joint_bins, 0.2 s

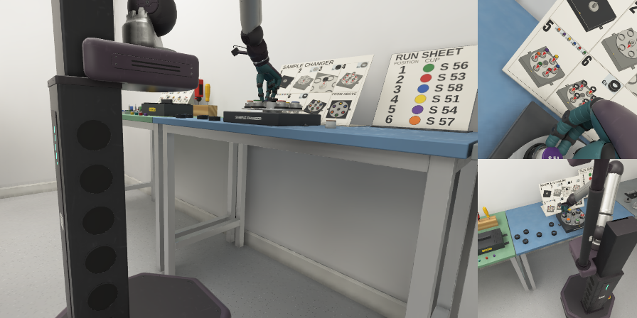R joints 34 38 49 118 77 -22 -94, 529 74 909, 0 0 -100, 99 16 0, 21, tips 15 28 124, 24 64 125, 6 64 125, -10 43 55, -22 42 51. Torso joints 680. Base. Camera -217 -698 861, 62 77 -17, 78 -62 3

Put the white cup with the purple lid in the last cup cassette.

128 129 128 128 125 128 130 17 128 128 128 128 128 128 128 128 128 128 128 128 128 128 128 128 128 128 128
